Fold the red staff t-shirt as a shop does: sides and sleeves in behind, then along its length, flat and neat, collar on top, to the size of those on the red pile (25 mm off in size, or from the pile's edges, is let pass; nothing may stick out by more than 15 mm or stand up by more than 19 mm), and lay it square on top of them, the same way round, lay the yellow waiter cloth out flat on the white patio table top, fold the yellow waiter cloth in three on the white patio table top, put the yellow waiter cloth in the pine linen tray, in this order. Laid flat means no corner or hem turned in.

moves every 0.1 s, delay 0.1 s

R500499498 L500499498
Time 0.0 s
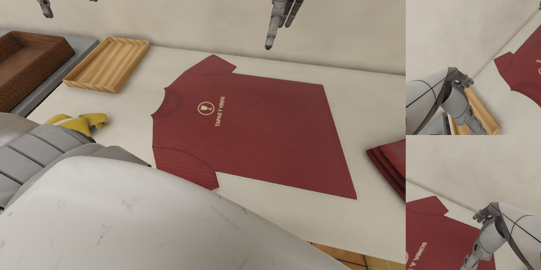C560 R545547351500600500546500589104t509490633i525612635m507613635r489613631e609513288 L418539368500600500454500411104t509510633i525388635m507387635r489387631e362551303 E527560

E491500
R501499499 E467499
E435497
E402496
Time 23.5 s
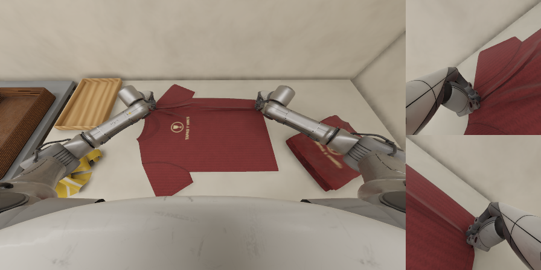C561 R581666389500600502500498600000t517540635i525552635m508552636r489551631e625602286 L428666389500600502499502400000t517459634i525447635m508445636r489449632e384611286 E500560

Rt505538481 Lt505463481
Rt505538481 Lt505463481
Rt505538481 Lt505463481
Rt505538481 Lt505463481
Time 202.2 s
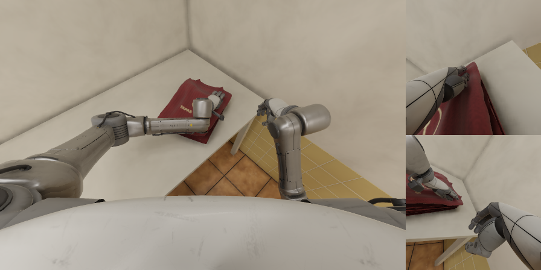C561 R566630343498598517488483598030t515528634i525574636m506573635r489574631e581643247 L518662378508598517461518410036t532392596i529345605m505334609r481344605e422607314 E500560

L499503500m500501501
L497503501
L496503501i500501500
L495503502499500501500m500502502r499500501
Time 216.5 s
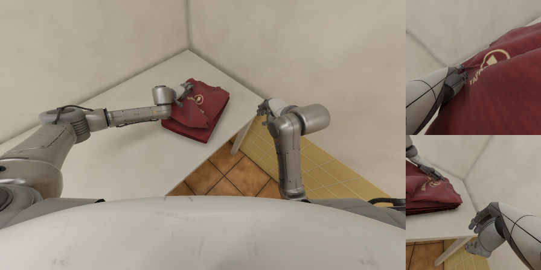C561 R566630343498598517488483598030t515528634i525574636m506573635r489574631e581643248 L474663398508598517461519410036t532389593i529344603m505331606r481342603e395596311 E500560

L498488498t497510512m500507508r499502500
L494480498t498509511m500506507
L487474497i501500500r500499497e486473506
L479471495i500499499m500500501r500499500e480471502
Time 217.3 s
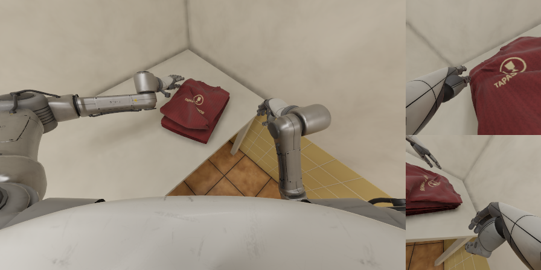C561 R566630342498598517488483598030t515528634i525574636m506573635r489574631e581643246 L457644393506599513461514409040t530396602i529345605m505335611r481344606e378577307 E500560

L460478485
L461479484
L463481485
L465485485
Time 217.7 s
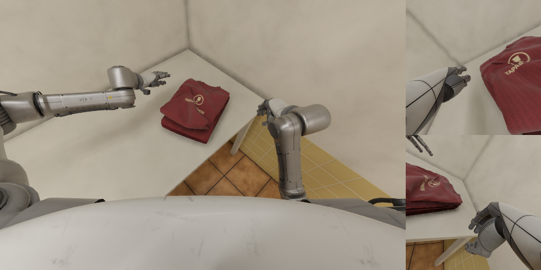C561 R566630342498598517488483598030t515528634i525574636m506573635r489574631e581643247 L441635387506599513461514409040t530396602i529345605m505334610r481344605e366566297 E500560

L469489486
L475491488
L483493491
L489495493e495490494
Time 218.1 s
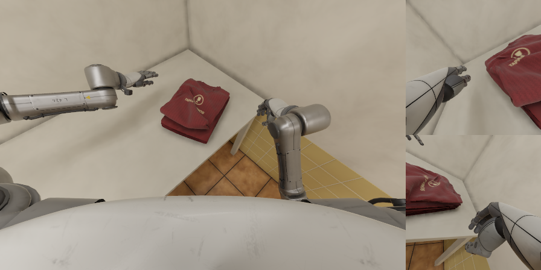C561 R566630343498598517488483598030t515528634i525574636m506573635r489574631e581643247 L429632382506599513461514409040t530396602i529345605m505334610r481344605e359560289 E500560

L494497495e498493498
Le500496501
hold
hold
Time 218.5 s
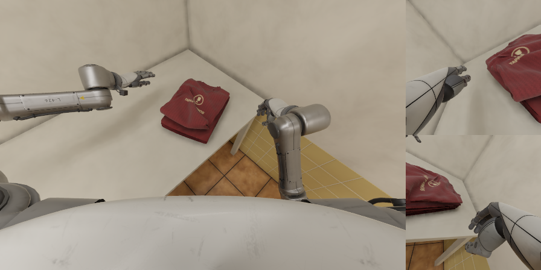C561 R566630343498598517488483598030t515528634i525574636m506573635r489574631e581643247 L428631381506599513461514409040t530396602i529345605m505334610r481344605e358557288 E500560

hold
hold
hold
L502499499
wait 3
Lt499502502i500502502
Lt495522519i499511511m500507507r500502503
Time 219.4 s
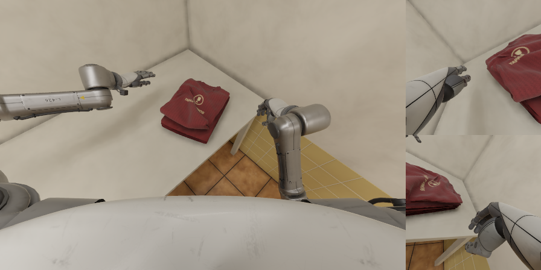C561 R566630343498598517488483598030t515528634i525574636m506573635r489574631e581643247 L428631381506599513461514409040t530396602i529346605m505334610r481344605e359558289 E500560

Lt487558534i498520519m501524518r503512511
Lt482593531i497535525m502538521r505528521
Lt484592514m502539516r506534520
Lt490561499i498522511m501526508r504528513
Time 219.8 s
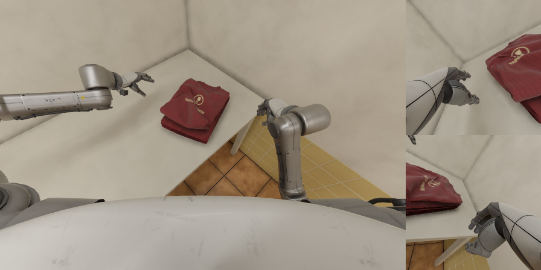C561 R566630343498598517488483598030t515528634i525574636m506573635r489574631e581643247 L428631381506599513461514409090t513481638i526378631m506372633r486370625e359558289 E500560

Lt496529495m500515503r502517506
hold
Lr501503501
R499499499t500497500i499502500m500503500r500502500 L502498500t500498501i500504501m500505500r501505500
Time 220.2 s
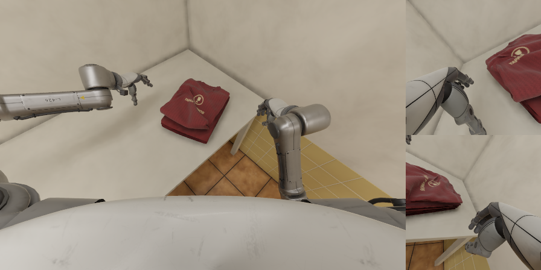C561 R566630343498598517488483598030t515528634i525574636m506573635r489574631e581643247 L428631381506599513461514409104t509510633i525387635m506387636r488386631e359558289 E500560

R495498500t499495500i499505500m500505500r500505500 L503498502500501500500t501494501i500507501m500508500r500508500
R488497500499501500500m500505500e497500509 L506498505500502501500t502490501i500509501m500510500r500510500
R480496501499502500500e501498513 L510497510499502501500t501491500i500510500m500511500r500510500
R473495502499502500500e497498517 L514496514499503501500i500510500m500511500r500510500
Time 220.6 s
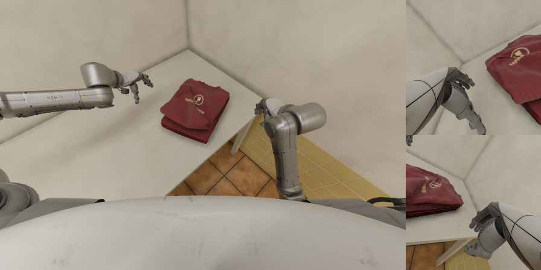C561 R561629343499599517490483598039t514523634i524579636m506579635r489579632e581643250 L430631384505599512459513410087t510501635i525398636m506398636r489397631e361557292 E500560

R468495503498502500500e490498521 L517496516499504501500i500509500m500511500r500510500
R465495503497503500500e493496525 L518496516499504501500t500498499i500509500m500511500r500511500
R464495503497503500500e494495526 L517496516499504501500t501494500i500509500m500511500r500511500
R465496503498503501500e496495527 L518497516499504501500t501491500i500509499m500511500r500511500
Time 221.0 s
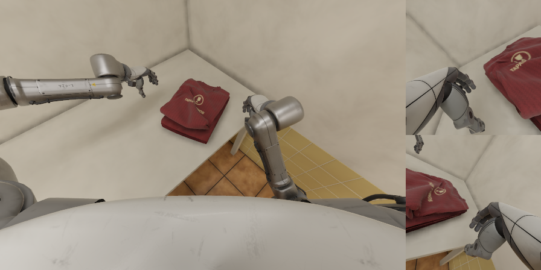C561 R546627345500599513494487599040t514523634i524579636m506579635r489579632e577642259 L437630391505599509453510412069t511496634i525410636m506412636r489411631e367555301 E500560

R465496503498503501500e494495527 L518497516499504501500t502490500i500509500m500511500r500511500
R465497504498503500500e494493528 L518497515499504501500t502491500i500510500m500511500r500511500
R465498504499503500500e491492526 L519497515500503500500t502490500i500510500m500511500r500511500
R465499504499503501500e492491527 L519499514500503500500t502490500i500511500m500506500r500510500
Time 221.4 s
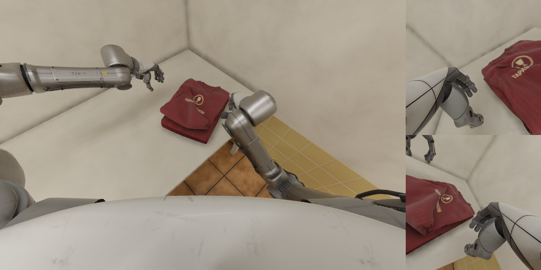C561 R530626346501599511499489599040t514523634i524579636m506579635r489579632e574639271 L445629398505600507448509415044t513484634i525422636m506426636r489425631e374554309 E500560

R464499504498503501500e494489531 L519499513500503501500t502489500i500506500m500506500r500505500
R465499504499503501500e495486532 L519498513500503501500t502489500i500506500m500504500r500504500
R466500504499504501500e491486530 L520499512499503501500t502489500i500504500
R466500504499504501500e480490523 L520500512499503501500t500496499i500506499m500503499
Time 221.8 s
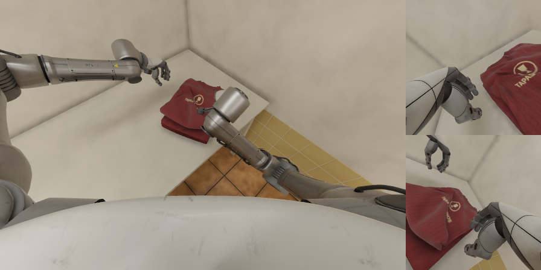C561 R514626349501600509505491599040t514523634i524579636m506579635r489579632e571633284 L453630404504600506444507417023t515471634i525431636m506432636r489431631e382553316 E500560

R465500504499504501500e470493515 L520500511500503501500t500500499i500502500m500501500
R465500504499504500500e467494512 L520501510500502501500t500499500
R464500504499504500500e467493510 L520500510500502501500t500497500i500501500m500501500
R465501505499504501500e467493509 L521501510500503500500t501489498i499506498m500503499
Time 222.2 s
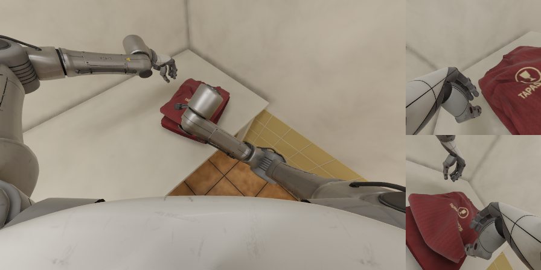C561 R498627351501600507512493599040t514523634i524579636m506579635r489579632e557630290 L461631409503600504441505420019t515469634i525433636m506433636r489432631e391553322 E500560

R466501506499504501500e468492508 L521501510500503500500t500500501i500499500m500499500
R466502506499504501500e473489512 L521502509500502501500t500501501
R465502506500504501500e481483519 L520502509500502501500
R465502506500504501500e485479524 L519503510500503501500
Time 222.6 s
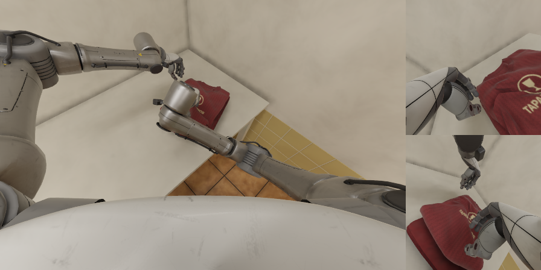C561 R483628354501600505518495598040t514523634i524579636m506579635r489579632e545625295 L470632414503600503437504422018t516467634i525433636m506432635r489432631e400553327 E500560

R466502507500504501500e485476525 L518503510500503501500
R467504508500504501500e485476524 L518505509500502501500
R468506509500504501500e484475522 L516506509500502501500
R469511510501504501500e484475520 L515509508499502500500
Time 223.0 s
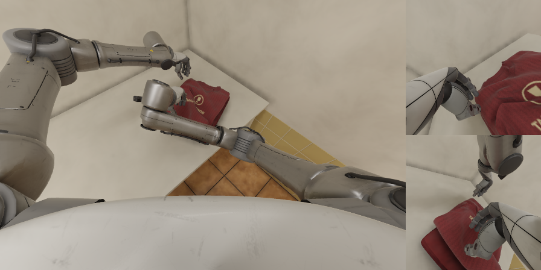C561 R467630358502600505525495597040t514523634i524579636m506579635r489579632e538615305 L477635418502600502434503425018t516467634i525432636m506432635r489432631e410555331 E500560

R471515510501504501500e485476517 L514512507500502500500
R475517509500504501500e486479514 L512515506500502501500
R479516508500503501500e486482510 L509514505500502501500
R485513506500502501500e489485507 L507511503
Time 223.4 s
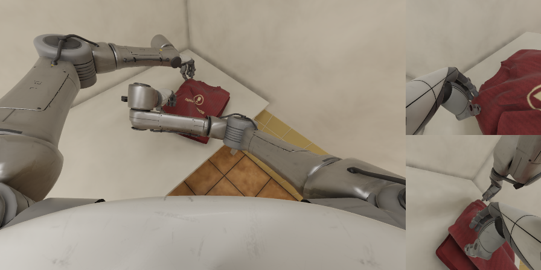C561 R456638362503600505530494595040t514523634i524579636m506579635r489579632e531605311 L482641422502600501432502427018t516467634i525432636m506432635r489432631e419560333 E500560

R491509504e493489505 L505507501501501501500
R495504501e497494503 L504503500
R499500500500500501500e499497502
R500499499 L501498498500500500500
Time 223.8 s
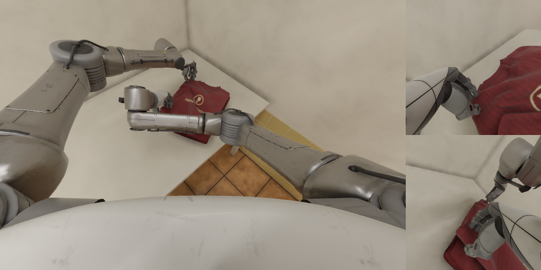C561 R453641364502600505532495595040t514523634i524579636m506579635r489579632e529603312 L483644423501600502431502428018t516467634i525432636m506432635r489432631e422562334 E500560

hold
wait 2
R502499499
R503499499 L501498497
hold
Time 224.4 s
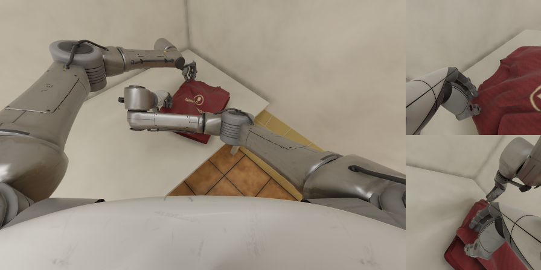C561 R453641364502600505532495595040t514523634i524579636m506579635r489579632e529603312 L483644423501600501431502428018t516467634i525432636m506432635r489432631e422562334 E500560

hold
hold
R500504497499500501500e501496504 L501502498499500501500
R499510496497500501500e502493506 L501507499
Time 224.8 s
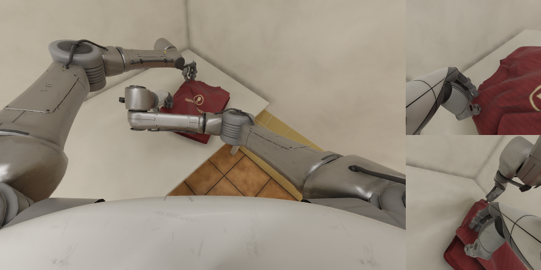C561 R453642364501600504532495595040t514523634i524579636m506579635r489579632e529602313 L483644423501600501431501428018t516467634i525432636m506432635r489432631e422562334 E500560

R499512496495500501500e502494505 L502509499499500501500
R500512497495500502500e502496504 L502509498499499502500
R501510498e502497503 L501507498
R501508498e501496503 L501505498
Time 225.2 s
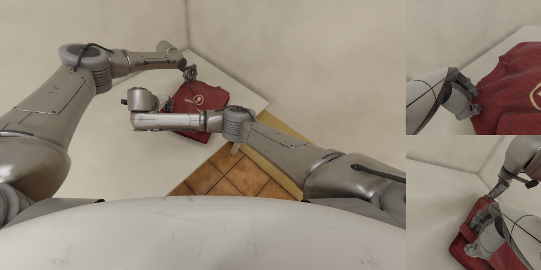C561 R452647362499600499532502595040t514523634i524579636m506579635r489579632e530600314 L483648423499600499432499427018t516467634i525432636m506432635r489432631e425565334 E500560

L500503498500500500500
hold
L501499497
Ri501500500
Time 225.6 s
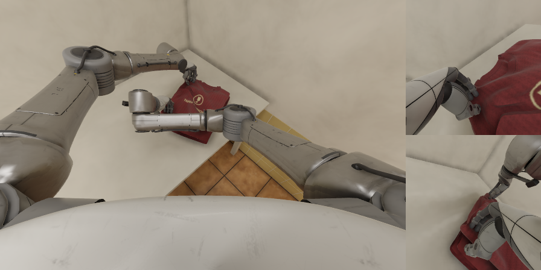C561 R452648362499600499532501595040t514523634i524579636m506579635r489579632e530600315 L483649423499600499432499427018t516467634i525432636m506432635r489432631e426566334 E500560

Ri501500499 L501498498
hold
L501500498
L501501498
L501502498
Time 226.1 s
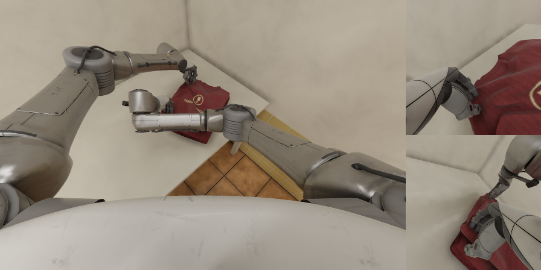C561 R452648362499600499532502595040t514523634i525579635m506579635r489579632e530600315 L483650423499600499432499427018t516467634i525432636m506432635r489432631e426566334 E500560

L501503498
L500504497t500499500
Ri500500501
R501500500 L501502498
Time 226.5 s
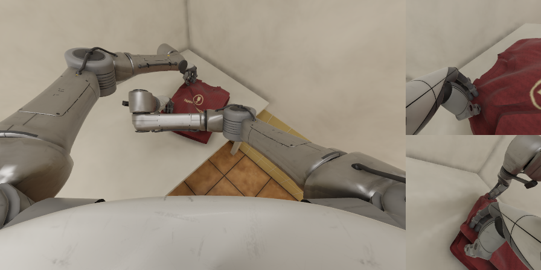C561 R452648362499600499532501595040t514523634i525579635m506579635r489579632e530600315 L483650423499600499432499427017t516466634i525432636m506432635r489432631e426567334 E500560

hold
Ri499499500 L501503498
hold
hold
Lt500501500
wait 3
R501500499i501500500
R501501499
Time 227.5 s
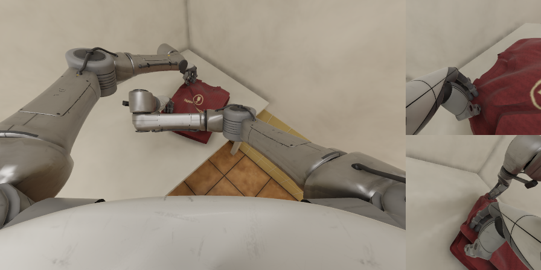C561 R452649363499600499532501595040t514523634i524578636m506579635r489579632e530600315 L483650423499600499432498427018t516467634i525432636m506432635r489432631e427567334 E500560

R501502499 Lm500501499
R501503499i500500499
hold
R501502500
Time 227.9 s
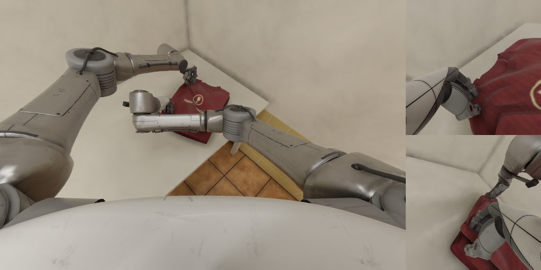C561 R452650363499600499532501595040t514523634i525578635m506579635r489579632e530600315 L483650423499600499432498427018t516467634i525432636m506433635r489432631e427567334 E500560

Lm501500501
R501501499 Lm501499501
R500501498i500500501
R499501496
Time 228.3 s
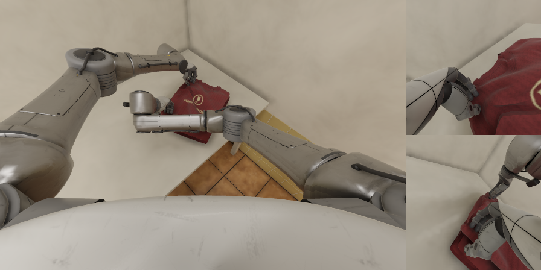C561 R452650363499600499532501595040t514523634i525579635m506578635r489579631e530601315 L483650424499600499432498427018t516467634i525432636m507433635r489432631e427567334 E500560

R499501494 Lt500500501
R498502492 Lm499500500
R497502491
R497502491 Lm499499500
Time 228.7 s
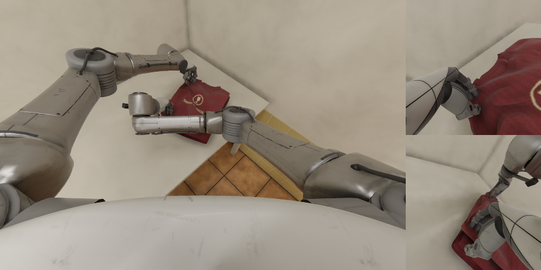C561 R451650360499600499532501595042t514523634i525581636m506580635r489579631e529601314 L483650424499600499432498427018t516467635i525432636m507433635r489432631e427567334 E500560

R498502492i500496499
R498502493 Lt500500499
R498501495m500498500
R499501496i499497500
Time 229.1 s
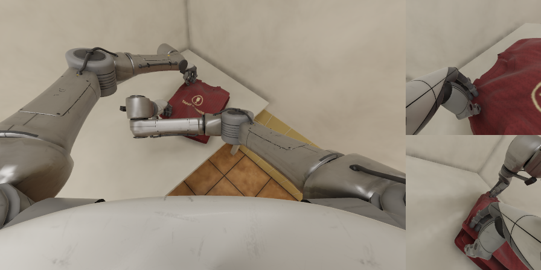C561 R450650358499600499532501595041t514523634i525579635m506580635r489579631e529602313 L483650424499600499432498427018t516467634i525432636m506432635r489432631e427567334 E500560

hold
Rm501497500
R500501498
Ri500499500m500496500 Lm501500501
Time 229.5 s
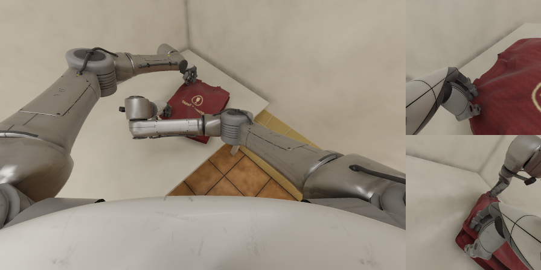C561 R449650357500600499532501595040t514523634i524578635m507580635r489580631e528602313 L483650423499600499432498427018t516467634i525432636m506432635r489432631e427567334 E500560

L501503498t500499501
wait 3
Ri501499500
R501502499i501500500m500496499 Lm500500499
R501503499
hold
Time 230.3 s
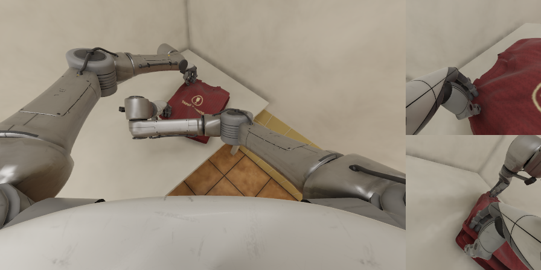C561 R449650357500600499532501595040t514523634i525578635m507579635r489579631e528602313 L483650424499600499432498427018t516467635i525432636m507433635r489432631e427567335 E500560

R500502498 L501503497t500499499m499499500
R499503496
R499503495
R498502493
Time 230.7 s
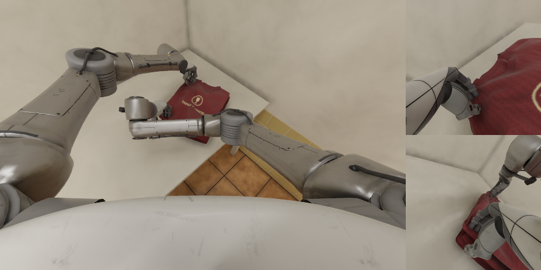C561 R449650357500600500532500595040t514523634i525578635m507579635r489579631e528603313 L483650423499600499432498427018t516467634i525432636m506432635r489432631e427567334 E500560

R497503491 Lm501500501
R497503491m499496499
R498503491
R498503492i500499500
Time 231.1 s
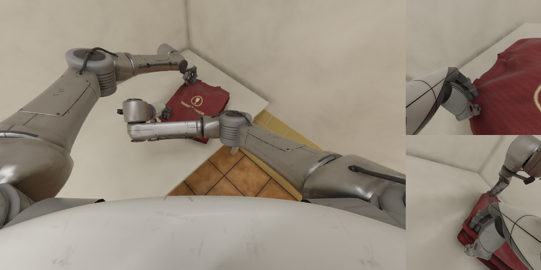C561 R448650354500600500532500595041t514523634i525579635m506580635r489580632e527603312 L483650423499600499432498427018t516467634i525432636m507432636r489432631e427567334 E500560

R498503493 Lt500498500
R499503495m500494500
R500502497r500499499
Ri499498500m500497500 Lm499500500
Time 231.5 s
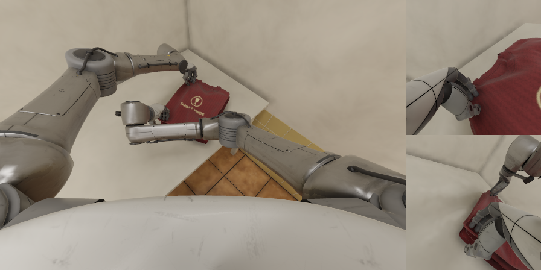C561 R447650353500600500532500595040t514523634i525580636m506577635r489580631e527604311 L483650423499600499432498427018t516467634i525432636m507432636r489432631e427567334 E500560

Rm500498500
Lm499500499
Ri500498500m500499500r500500501 Lt500498500
Ri500497500
Rm500499500
Rm500500499 Lm501500500
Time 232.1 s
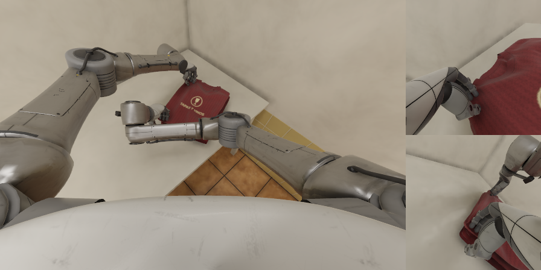C561 R447650352499600499532501595039t514523634i524579636m506578635r489579632e527604311 L483650423499600499432498427018t516467634i525432636m507432635r489432631e427567334 E500560

Rm500501500
Lm501500501
R501503498 L501503498
Ri501497499 L500503498
R500502498m500501501r500501500 L498503498
R500503497 L496503497m499500500
R499503496r500500499 L494503497
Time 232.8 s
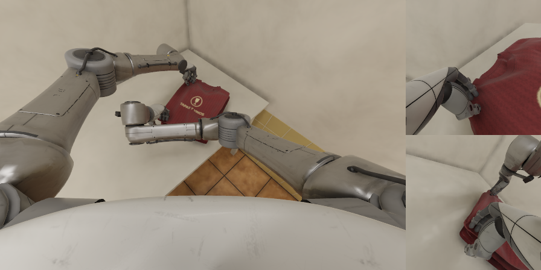C561 R447651352499600499532501595039t514523634i525578635m506578635r489580632e526604311 L482650423499600499432498427017t516465634i525432636m507432636r489432631e426567334 E500560

R499502495 L492503497
R499502495i499498500 L492503497
R499503496 L493503497t499503501
Ri499500500r500500501 L495503497m500500499
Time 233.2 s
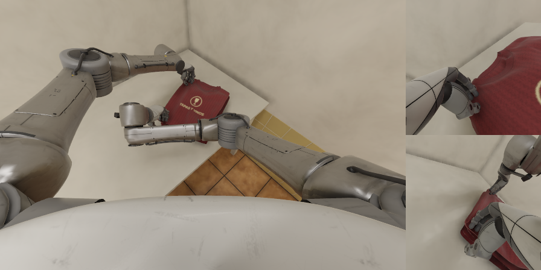C561 R446651351500600499532501595039t514523634i525577635m506580636r489579631e526604310 L480650423499600499432499427014t516463634i525432636m506432636r489432631e423567334 E500560

R500502497i500501500m501499500 Lt499505501i500501499
Rm501498500 Lt499506501
hold
Lt499507501
Ri500501501m500497500 Lm501501500
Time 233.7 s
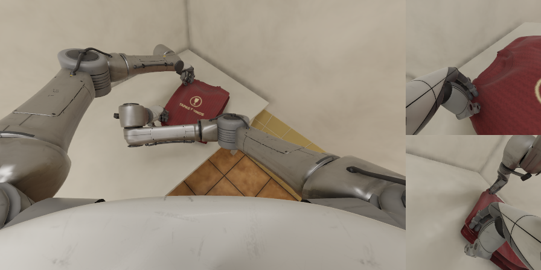C561 R446651350500600499532501595040t514523634i525578636m507581636r489580632e526604310 L479650423499600499432499427016t516464633i525433635m507432635r489432631e423567334 E500560

Rm500496500 Lt499507502
Rr500499499 Lt499503501i500499500m500499500r500501500
Ri500501500 Lt500497500i500502500m499500500r500504500
R500501499 L498501498t500493498i500504499m500501500
R501498499m500496499e501496504 L498499498t500494498
R501492499e502490509 L499494498t500497499i500502500r500502500
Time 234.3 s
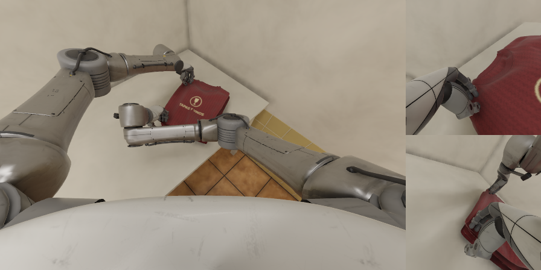C561 R446650350500600499532501595040t514523634i525578636m507579636r489579631e526604311 L479650422499600499432498427010t517460633i525435634m507432635r489436631e422566334 E500560

R501484499m500496499r500500501e502484513 L501486498t499500500i500499500
R501477499m500499500e502477517 L502479498t499502501
R501472499m500502501e502471520 L502474498t499503501i500499500r500501500
R505472497e505471520 L505474496t499506501i500498501m500499500r500495500
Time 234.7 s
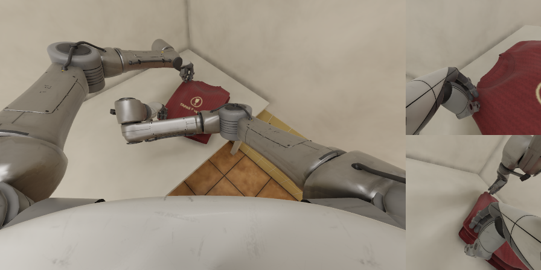C561 R446642349499600499532501595039t514523634i525579636m507576635r489579632e527595317 L479643422499600499432499427011t517461633i525434634m507433635r489437631e419561333 E500560

R513476494500499500500m500502500e513475519 L514478492i500498501m500499501
R517483493e516482515 L517485491500499500500t499504501
R511492496 L512492494
R504498499499499499500
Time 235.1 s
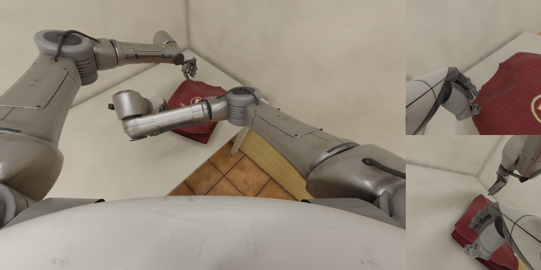C561 R451635348499600499531501595040t514523634i525579636m507578635r489579632e532588323 L484636420499600499432499426018t516466634i525433635m507432636r489432631e418556334 E500560

R500500499
hold
hold
hold
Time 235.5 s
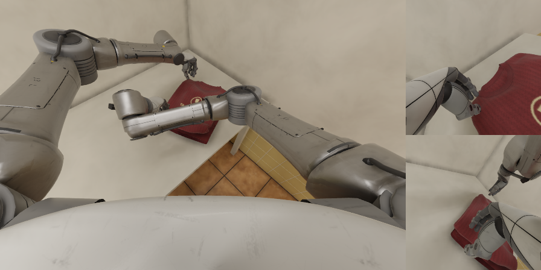C561 R451635348500600499530501595040t514523634i525579636m507578635r489579632e533587323 L484636420499600499432499426018t516467634i525433635m507432636r489432631e419556334 E500560

R504498498e503496503 L504498497
R507497496e507492506 L508497496
R512496493501499500500e511489508 L514495493500499500500
R518495492e516486511 L519494491501498500500
